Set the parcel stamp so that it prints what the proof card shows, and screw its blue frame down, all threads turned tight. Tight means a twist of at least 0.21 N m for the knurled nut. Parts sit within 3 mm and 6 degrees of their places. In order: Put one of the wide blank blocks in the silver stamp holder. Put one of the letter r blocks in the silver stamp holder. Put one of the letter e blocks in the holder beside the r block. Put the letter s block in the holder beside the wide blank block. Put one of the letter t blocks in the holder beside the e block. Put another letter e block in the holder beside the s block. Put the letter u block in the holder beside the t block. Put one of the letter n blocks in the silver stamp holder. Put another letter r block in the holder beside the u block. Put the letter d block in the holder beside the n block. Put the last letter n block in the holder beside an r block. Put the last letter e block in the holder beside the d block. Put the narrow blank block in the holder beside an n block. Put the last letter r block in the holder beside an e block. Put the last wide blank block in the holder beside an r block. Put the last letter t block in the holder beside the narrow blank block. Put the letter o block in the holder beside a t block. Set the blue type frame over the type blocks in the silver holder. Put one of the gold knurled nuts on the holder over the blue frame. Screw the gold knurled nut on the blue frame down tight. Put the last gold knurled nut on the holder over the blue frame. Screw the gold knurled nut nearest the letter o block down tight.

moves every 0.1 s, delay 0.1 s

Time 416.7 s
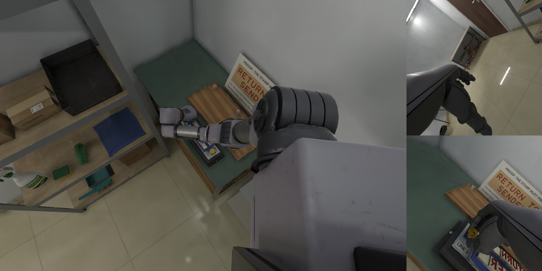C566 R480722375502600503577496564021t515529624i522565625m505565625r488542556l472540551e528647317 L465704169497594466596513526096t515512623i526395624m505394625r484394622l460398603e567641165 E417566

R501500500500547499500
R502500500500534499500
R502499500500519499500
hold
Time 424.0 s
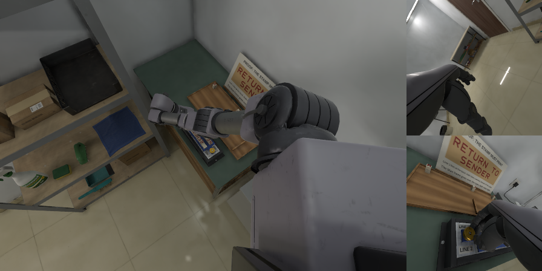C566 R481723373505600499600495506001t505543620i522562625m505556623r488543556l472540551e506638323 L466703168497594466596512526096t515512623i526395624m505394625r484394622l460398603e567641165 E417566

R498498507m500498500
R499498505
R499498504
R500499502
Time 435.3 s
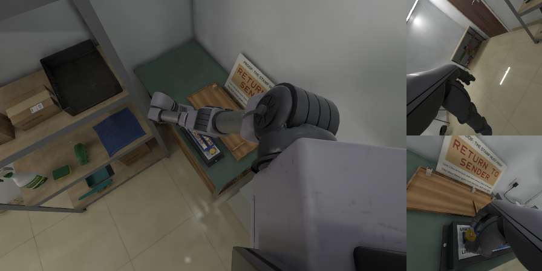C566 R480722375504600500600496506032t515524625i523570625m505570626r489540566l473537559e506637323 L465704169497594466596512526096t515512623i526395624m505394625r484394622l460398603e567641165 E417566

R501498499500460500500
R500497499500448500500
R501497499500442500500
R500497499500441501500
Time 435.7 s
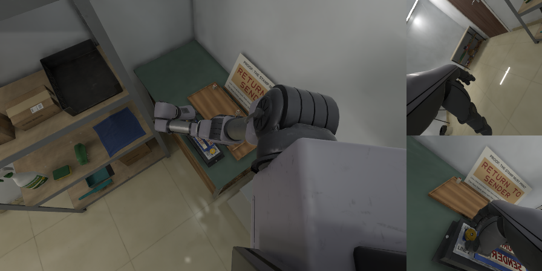C566 R480721375504600502581496558031t515524625i522570625m505570626r489540566l473537559e522645318 L465704169497594466596512526096t515512623i526395624m505394625r484394622l460398603e567641165 E417566

R500498499501441501500
R500499499501443501500
R501500499500443501500
R501500500499442501500
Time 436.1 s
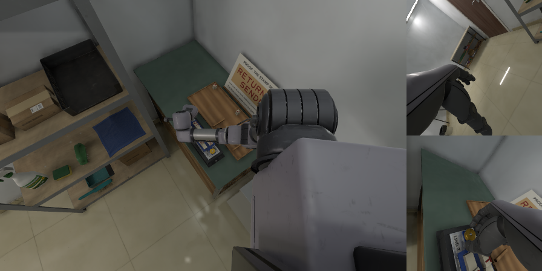C566 R480721374501600504508496600031t515524625i522570625m505570626r489540566l473537559e549646317 L465704168497594466596512526096t515512623i526395624m505394625r484394622l460398603e567641165 E417566

R501500500499441501500
R500500500499444501500
R500499500500454501500
R500498501500465502500
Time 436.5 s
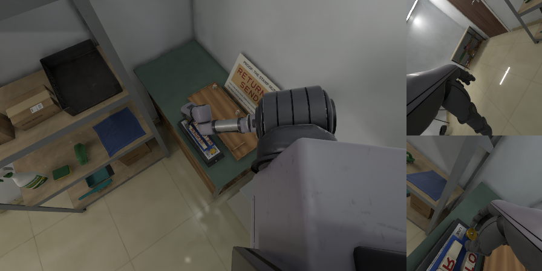C566 R480721374499600503429497571031t515524625i522570625m505570626r489540566l473537559e566637328 L466704169497594466596512526096t515512623i526395624m505394625r484394622l460398603e567641165 E417566

R501500501499470501500
R501500502499471500500
R500500501500471500500
R500499501500472500500
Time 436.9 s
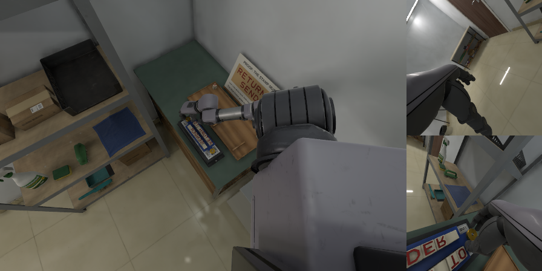C566 R481721374496600501404496529031t515524625i522570625m505570626r489540566l473537559e567630337 L465704169497594466596512526096t515512623i526395624m505394625r484394622l460398603e567641165 E417566

R501500500499473500500
R501500500499473500500
R500500500500470499500
R500500500500465499500
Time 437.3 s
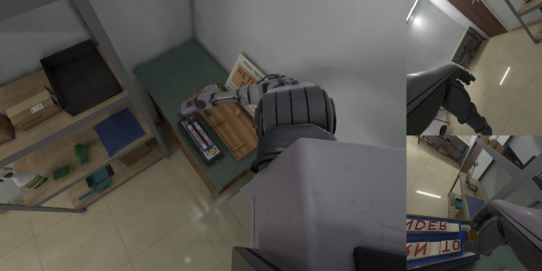C566 R481721374496600500401496490031t515524625i522570625m505570626r489540566l473537559e562624347 L465704169497594466596512526096t515512623i526395624m505394625r484394622l460398603e567641165 E417566

R499500501499462500500
R500502502499458499500
R500504501499452499500
R500503499499457499500t500505500i500497500m500496500
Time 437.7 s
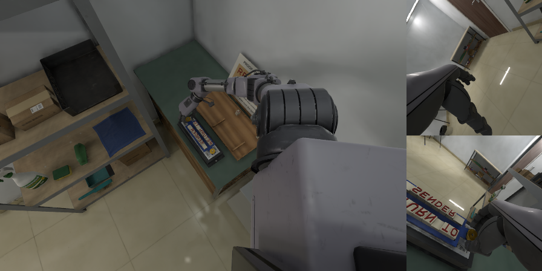C566 R481722374496600499422496438031t515524625i522570625m505570626r489540566l473537559e547625349 L466704169497594466596512526096t515512623i526395624m505394625r484394622l460398603e567641165 E417566

R499501498499472499500t500506500i500495500m500494500
R502501499499482498500t500506500
R501502500500486498500t500500499i500495500m500494500
R500502500500487498500i500495500m500499499e450489495
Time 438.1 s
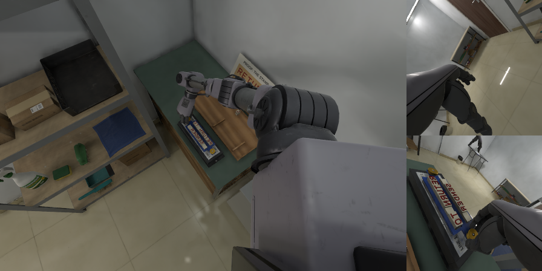C566 R481722375497600496458495409024t515528625i522565625m505566626r489540566l473537559e525627346 L466704169497594466596512526096t515512623i526395624m505394625r484394622l460398603e567641165 E417566

R501501497500491498500t500505499i500499500m500498499e461491496
Rt500512498i500497499m500496498r500500499l500500499e492499498
R502503499500508499500t501518496i500496498m500494498r500500497l500500497
R501503500500522500500t502519495i500494498m500493497
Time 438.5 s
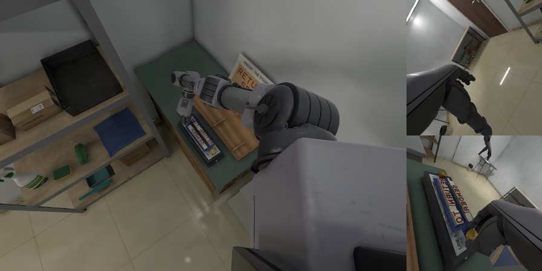C566 R481722374498600496470496405023t515527625i522564626m505565625r489540566l473538559e512625345 L465704169497594466596513526096t515512623i526395624m505394625r484394622l460398603e567641165 E417566

R501502499501536500500t502517495m500492497r500500497
R502502497500546500500t502515496r500500497l500500498
R501502497499549500500m500491497l500500498
R501502497500545501500r500500497l500500498
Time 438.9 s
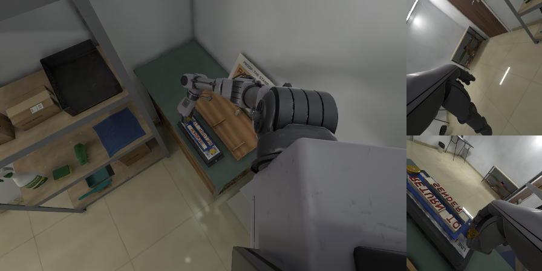C566 R481723375498600498429497429021t514529624i522564625m505566625r489540562l473538556e541627348 L465704169497594466596512526096t515512623i526395624m505394625r484394622l460398603e567641165 E417566

R501502497500543501500r500501497l500500498
R501502498500538501500
R501502498500533501500r500501497l500501498
R501502499500529500500
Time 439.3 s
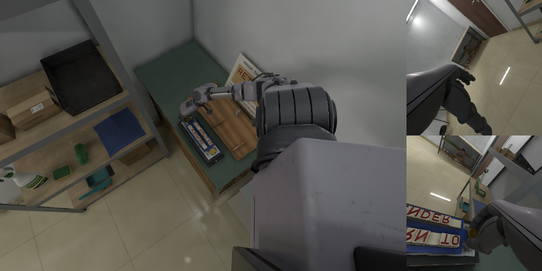C566 R481723374497600499401497483021t514529624i522564625m505567626r488541558l473538554e559625347 L465704169497594466596512526096t515512623i526395624m505394625r484394622l460398603e567641165 E417566

R500502500500529500500
R500502500500528500500t504515496m500488495r500501499l500501499
R500501500500529500500t506515496m500487495l500501499
R500501499501530501500
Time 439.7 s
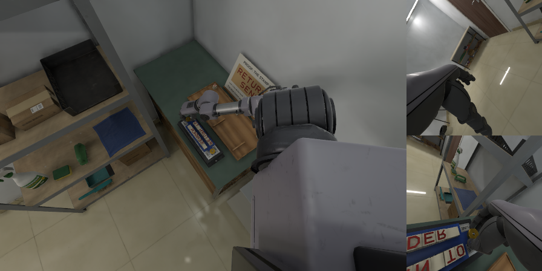C566 R480723374497600500403497524021t512529624i522564625m505567626r488542556l473539552e566631338 L465704169497594466596512526096t515512623i526395624m505394625r484394622l460398603e567641165 E417566

R500501499501531501500t505516496m500491497r500501500l500501499
R500501500500535500500
R500501501500547500500t513516496
R498501498501557501500t510515496i499491497m500494497
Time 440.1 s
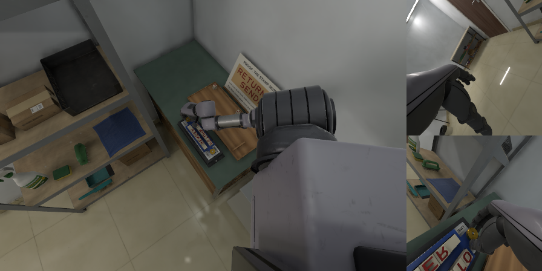C566 R481723374498600502423497563020t507530624i522566626m505564625r488543556l472540551e566637329 L465704169497594466596512526096t515512623i526395624m505394625r484394622l460398603e567641165 E417566

R496501496501559501500
R493500496501561502500t509512497i499491498m500497499
R491500497501560502500
R490500497500560501500t509504499
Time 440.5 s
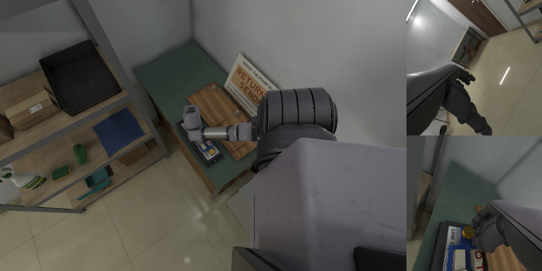C566 R482723375501600504506496600002t507543620i522562624m505557623r488543556l472540551e547647316 L466704169497594466596512526096t515512623i526395624m505394625r484394622l460398603e567641165 E417566

R490499499500560501500t509502501i500494499m500498500
R490499500501559501500
R490499501501558501500t508500502
R490498502501554501500t508499502i500496499m500495499
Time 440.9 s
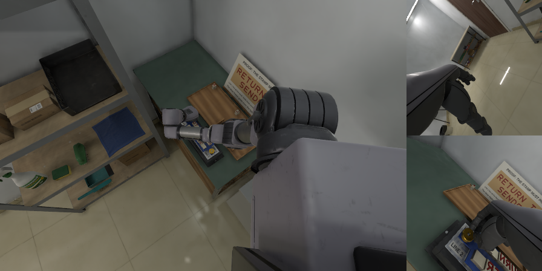C566 R483724374504600502574495567000t508549618i521558624m505559624r488543556l472540551e527646317 L466704168497594466596512526096t515512623i526395624m505394625r484394622l460398603e567641165 E417566

R490498502500545500500t509498502
R490499498500531501500t510497502i500498499m500493498
R489499496500517501500i500498500
R490499495500506501500
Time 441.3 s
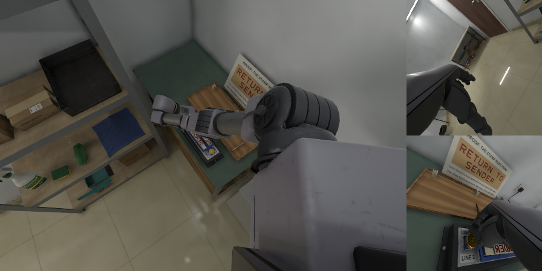C566 R483723376506600501599494510000t512554617i521556624m505560625r488543556l472540551e506638323 L466704169497594466596512526096t515512623i526395624m505394625r484394622l460398603e567641165 E417566

hold
Rm500492498
Rt503495503
R491500496
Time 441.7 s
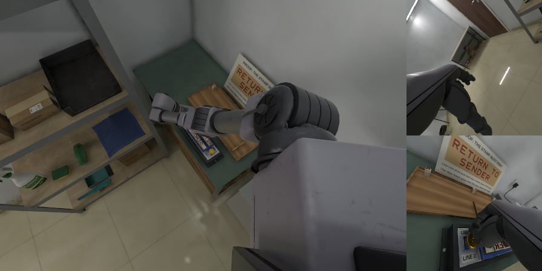C566 R483723376506600500600494505000t513554617i521556624m505560624r488543556l472540551e504637323 L466704169497594466596512526096t515512623i526395624m505394625r484394622l460398603e567641165 E417566

R493500497
R494500497t502495502m500492497
R494500497t502489504i500500501m500495499r500501498l500501499
Rt501486504i500502501m500497499r500499500l500500501
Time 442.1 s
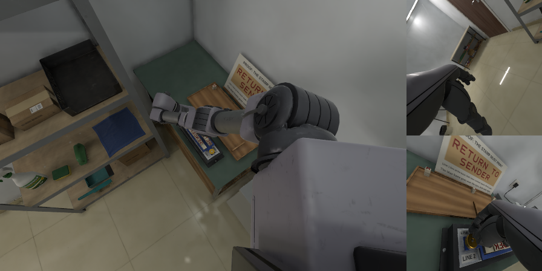C566 R483723376506600500600494505000t513554618i521556624m505559625r488543556l472540551e505637324 L466704169497594466596512526096t515512623i526395624m505394625r484394622l460398603e567641165 E417566

Rt501487504m500496499r500499502l500499502
R497500499500500500500t501493502i500498499m500494498r500498503
R497500499t501496501i500496498m500493497r500500502l500500501
Rr500501500l500500499
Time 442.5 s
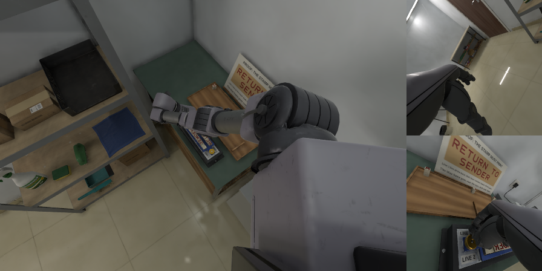C566 R484723376506600500600494505000t514551618i521557625m505557625r488542557l472539553e506637324 L466704169497594466596512526096t515512623i526395624m505394625r484394622l460398603e567641165 E417566

Rr500501499l500501499
Rm500494498r500501498
Rt500490504i500501501m500498500r500501498l500501498
Rt500488505i500503502m500499500r500499500l500500499
Rt500484506i500501502m500499501r501497510l501497508
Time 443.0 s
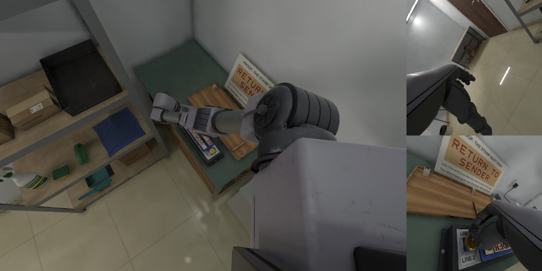C566 R484723376506600500600494505000t514550617i521557625m505556624r488544556l472540551e506637324 L466704169497594466596512526096t515512623i526395624m505394625r484394622l460398603e567641165 E417566

R495500499t500480506i500505501m500505501
R488498498500500502500t500473507i501507500m500510501
R481496496500498503500t499465507i501510500m500515501
R481495496500488503500t498458507i501509500m500518501
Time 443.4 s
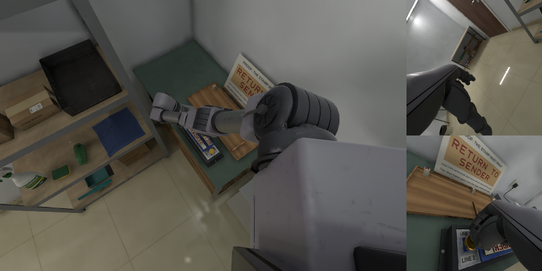C566 R484723376506600500600494505000t517550617i522563626m505559624r489540566l473537559e505637324 L466704169497594466596512526096t515512623i526395624m505394625r484394622l460398603e567641165 E417566

R482495497500476503500t498452507m500517501
R484496496500462503500t497447507i500503499m500516502
R483496496500450503500t497446506i500501499m500512502
R483497493500444503500t497446506m500503502
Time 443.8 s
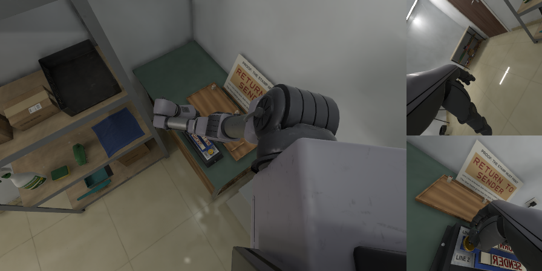C566 R482720376505600502588494547013t518545617i523570626m505576625r489540566l473537559e516642321 L466704169497594467596512526096t515512623i526395624m505394625r484394622l460398603e567641165 E417566

R486501490500444502500t498450505i500499499m500494500
R491506487499444502500t498451504i500499500m500492500
R496509485498443501500t497452503m500493500
R500511484499443500500t495453503
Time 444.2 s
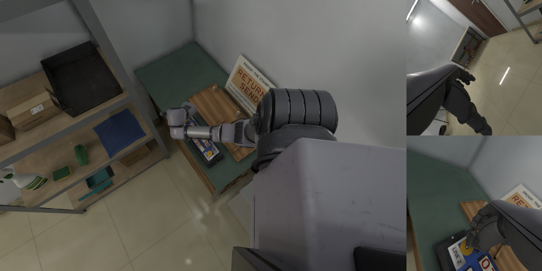C566 R478717378500600505516495599018t522538620i523570625m505571625r489540566l473537559e546646318 L465704170497594467596512526096t515512623i526395624m505394625r484394622l460398603e567641164 E417566

R503511484499443500500t492454503
R506512482498444500500t491454503
R509512483498443499500t490453503
R509512485499452499500t494453502
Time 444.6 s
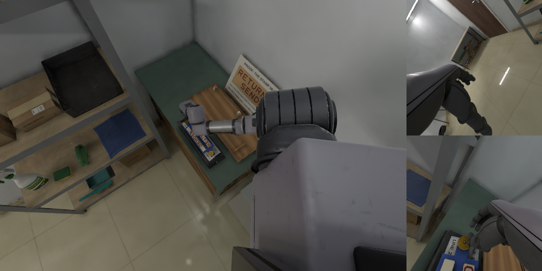C566 R478718376497600504446495584034t516520625i522570626m505569625r489540566l473537559e561641324 L465704169497594467596512526096t515512623i526395624m505394625r484394622l460398603e567641164 E417566

R501501498501460501500t499507500
R500498504500465501500t500521500
R504500502500468500500t497527500
R504500502500470500500t496521498
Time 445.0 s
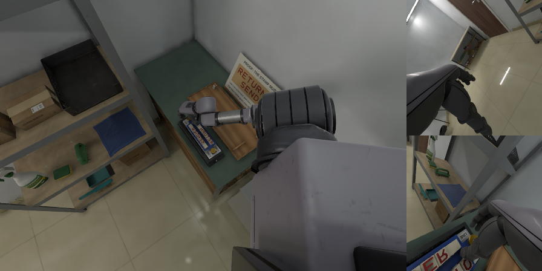C566 R479720374496600502406495535037t516518625i522569626m505569625r489540566l473537559e567632335 L466704169497594466596512526096t515512623i526395624m505394625r484394622l460398603e567641165 E417566

R501500501500472500500t498510499
R500499500500472500500t500502500
R499499501500471500500t500501500
R499499502500470500500
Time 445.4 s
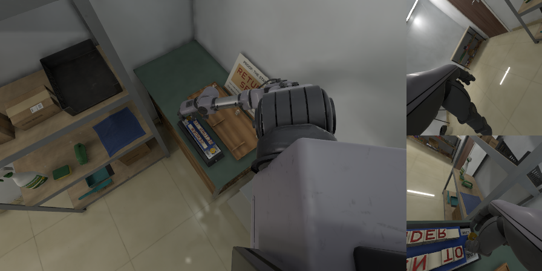C566 R480721374496600500400496494031t516524625i522569626m505569625r489540566l473537559e563624346 L466704169497594466596512526096t515512623i526395624m505394625r484394622l460398603e567641165 E417566

R498499502500469500500
R498500501500467500500
R497501502500460500500
R498503502500451500500i500498500m500499500
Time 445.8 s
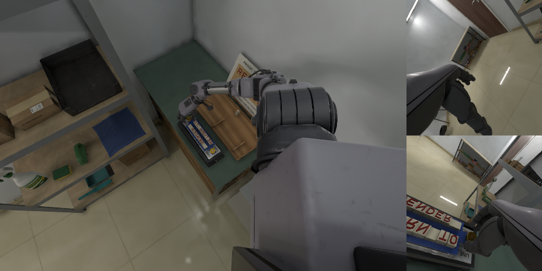C566 R480721374496600499411496454033t516522625i522569626m505569625r489540566l473537559e555623350 L466704169497594466596512526096t515512623i526395624m505394625r484394622l460398603e567641165 E417566

R497503501499454500500t499502500i500495500m500495500
R498502499499464499500i499494500
R500502498499478498500i499494500m500495500
R500501498i499494500m500495500
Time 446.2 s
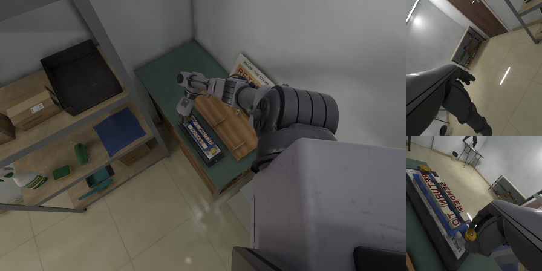C566 R479722375496600497453495412027t515523625i522565626m505565625r489540566l473537559e530628347 L465704169497594466596513526096t515512623i526395624m505394625r484394622l460398603e567641165 E417566

R501501499500508499500i499494500m500495500
R501501499500522499500i500499500m500495500
R502501499500537499500t500502499i500500499m500494500
R500501499500548500500t500504499i500498499m500499500
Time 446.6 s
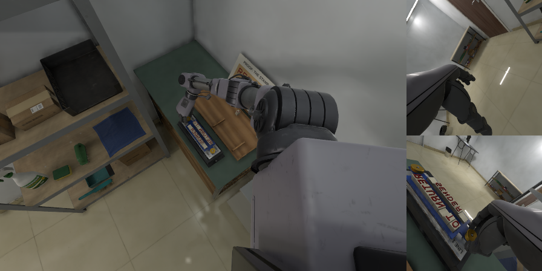C566 R479722374497600498431496427024t515522625i522562626m505559626r489540566l473537559e539627348 L465704169497594466596512526096t515512623i526395624m505394625r484394622l460398603e567641165 E417566

R501500498499548501500t501510498i499493498m500498498
R501500498499541501500t502516497i499491498m500496497r500500497l500500498
R500501499499535501500t503518496i499490498m500491496
R500501499500533501500r500500497l500500497
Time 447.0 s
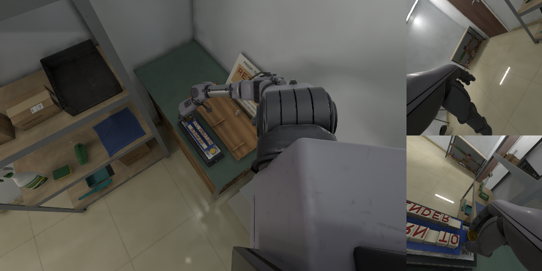C566 R479722374496600499403496475022t513524624i522560625m505561626r489540564l473537558e555625348 L465704169497594466596512526096t515512623i526395624m505394625r484394622l460398603e567641165 E417566

R500501499500530501500t505518496i499492498m500490496r500500497
R500501499500528501500m500489495l500500498
R500501499500528501500t508518496m500488494r500500497l500500498
R499501498500529500500
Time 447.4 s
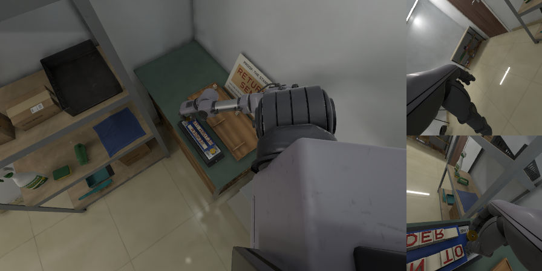C566 R479722374496600501402496518021t511524624i522560626m505561626r489540561l473537556e564629341 L465704169497594466596512526096t515512623i526395624m505394625r484394622l460398603e567641165 E417566

R499502497500531500500i499491496m500490495r500501497l500501498
R499501497500532501500
R499501497500533501500t513517497m500491496r500501497l500501498
R498502496500540501500t514515497i499487496r500501498l500501498
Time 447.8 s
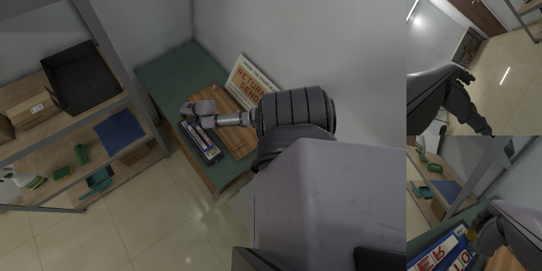C566 R479722375497600503418496558020t508526624i522562626m505560625r488541558l473538553e566635331 L465704169497594466596512526096t515512623i526395624m505394625r484394622l460398603e567641165 E417566

R496502495500550502500
R495501494500557502500t508514497i499488497m500494498r500501499
R492501493499557502500
R488500493499559502500t509510498i499488496m500498500l500501499
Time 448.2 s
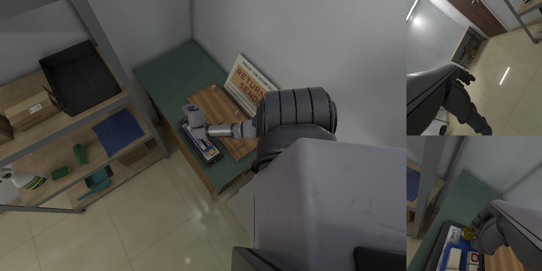C566 R481722376500600505476496597008t507534622i522561626m505553623r488542556l473539552e559643321 L466704169497594466596512526096t515512623i526395624m505394625r484394622l460398603e567641165 E417566

R488499496500558502500
R487499497500558502500
R487499499500557501500
R488499500500557501500
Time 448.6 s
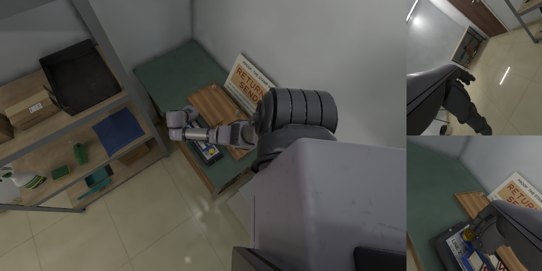C566 R481723374503600503565496576006t504536621i522561626m505552623r488543556l472540551e530647317 L466704168497594466596512526096t515512623i526395624m505394625r484394622l460398603e567641165 E417566

R488498502501557501500
R489498503501550500500
R490498504501539500500
R491498506501524501500
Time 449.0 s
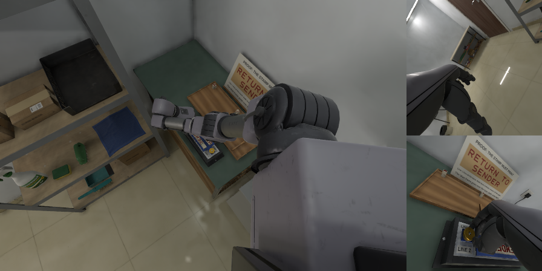C566 R481723373505600500599495515006t505537621i522562626m505553623r488543556l472540551e508639322 L466704168497594466596512526096t515512623i526395624m505394625r484394622l460398603e567641165 E417566

R493497507
R494497507
R494497507501500501500
Rt508507499i499485496
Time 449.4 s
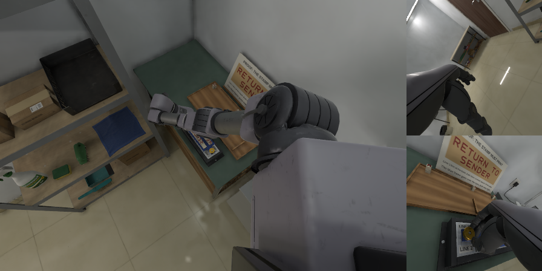C566 R480723373505600499600496506006t506537622i522563627m505553623r488543556l472540551e505637323 L466704168497594466596512526096t515512623i526395624m505394625r484394622l460398603e567641165 E417566

Rt508504500i499488497m500501500r500500501l500500501
Rt506496501i500498498m500509501r500499505l500499504
Rt505489502i501506498m500516502
Rt505487502i501507498m500517502r500497507l501497506
Rt507489502i501505499m500514502r500498507l500498506
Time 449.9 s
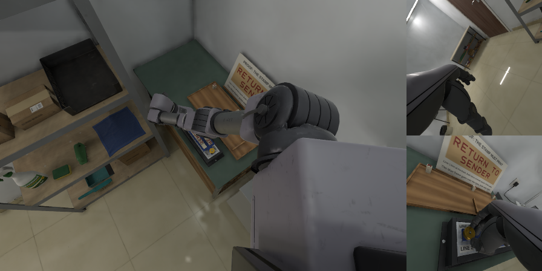C566 R480723374504600500600496506017t508532623i522567626m505560624r488542560l473539554e504637323 L466704168497594466596512526096t515512623i526395624m505394625r484394622l460398603e567641165 E417566

R499499501t506494501i500504499m500508500r500499505
Rt504498500i500501500m500502500
Rt501501500m500498500
R500500500500493500500m500497500
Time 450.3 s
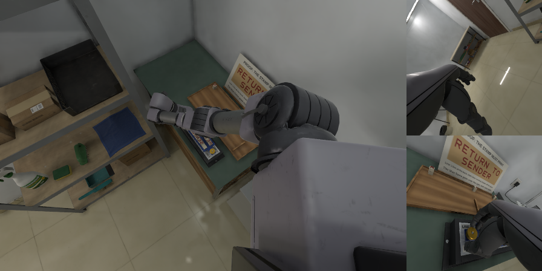C566 R479722375503600500600497506036t516522624i523572625m505574625r489540566l473537560e504637323 L465704169497594466596512526096t515512623i526395624m505394625r484394622l460398603e567641165 E417566

R500499501500484499500
R500498500501473499500
R499497499501463500500
R500499498501458500500
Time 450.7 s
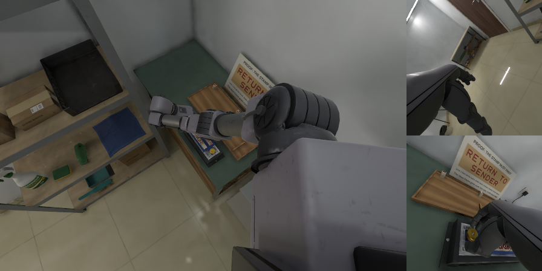C566 R478721375504600502593496536034t515523624i523571625m505571625r489540566l473537560e516643319 L465704169497594466596512526096t515512623i526395624m505394625r484394622l460398603e567641165 E417566

R500501499501457500500
R499503499500462500500
R500504499500471500500m500499500
R499502500501483501500t500504500i500497500m500496500
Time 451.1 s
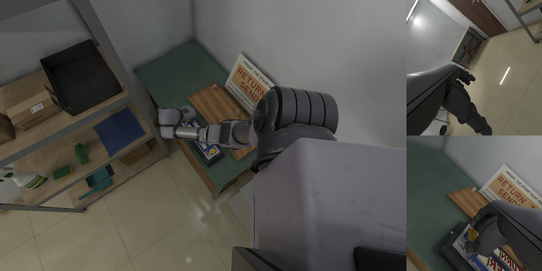C566 R479722374503600504558495581034t515523624i523571625m505571625r489540566l473537560e532648315 L466704169497594466596512526096t515512623i526395624m505394625r484394622l460398603e567641165 E417566

R499501501501493501500t500505500i500496500m500495500
Rt500505500m500498500
Rt500505500i500496501m500500499
Rt500504500i500496500
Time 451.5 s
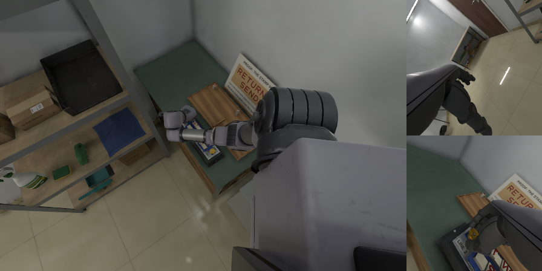C566 R478722375502600505549495587026t515527624i522568625m505569626r489540566l473537560e534648315 L465704169497594466596512526096t515512623i526395624m505394625r484394622l460398603e567641165 E417566

Rt500504500i500495500
R500500500t500504500i499494500
R500500500500503500500t500505498i500497499m500497499l500500499
R501500500499508500500t501514495i499493497m500493498r500500497l500500498
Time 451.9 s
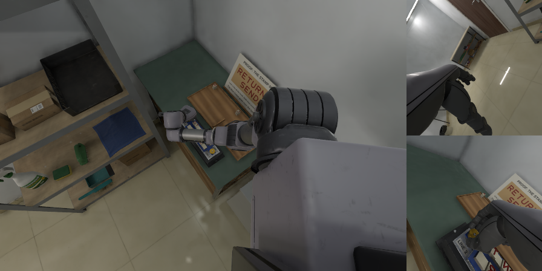C566 R478722375502600505549495587022t515530625i522565626m505570625r489540566l473537560e534648315 L465704169497594466596512526096t515512623i526395624m505394625r484394622l460398603e567641165 E417566

R501500499499510500500t502519493i499491496m500491497l500500497
R501500499500509500500r500500497
R501500499500506499500i499490497m500491497r500500497l500500497
R501500499500503499500t502519494m500490497r500500497
